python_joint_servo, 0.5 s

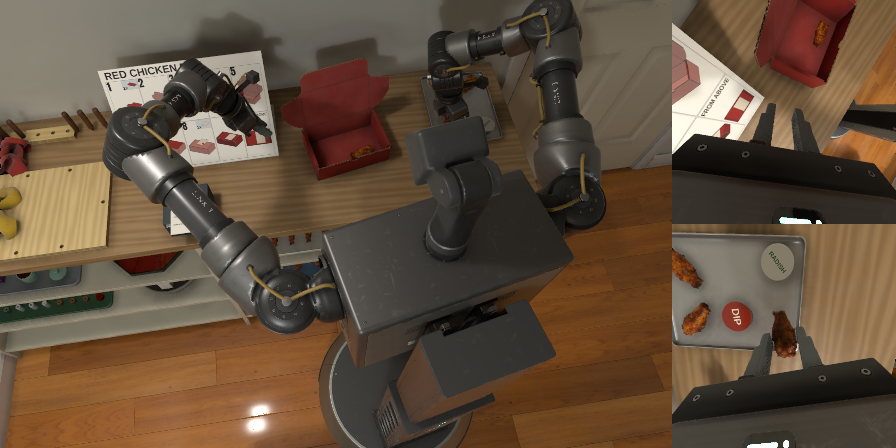R joints 103 26 -130 96 -70 3 64, 534 -329 87, -1 -28 -96, -100 -3 2, 33. L joints 108 30 -126 83 -39 34 -105, 615 187 182, 0 -46 -89, -98 -17 9, 24. Torso joints 801. Base. Camera -205 249 1226, 43 -13 -90, -33 -94 -3
right.servo_j([1.804, 0.456, -2.269, 1.672, -1.226, 0.051, 1.125])
right.gripper.move(0.033)
left.servo_j([1.889, 0.517, -2.207, 1.445, -0.674, 0.591, -1.828])
left.gripper.move(0.024)
torso.move(0.801)
base.move(0.000, 0.000, 0.000)

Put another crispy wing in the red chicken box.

right.servo_j([1.871, 0.413, -2.252, 1.729, -1.163, 0.060, 0.839])
right.gripper.move(0.000)
left.servo_j([1.888, 0.517, -2.207, 1.446, -0.673, 0.589, -1.828])
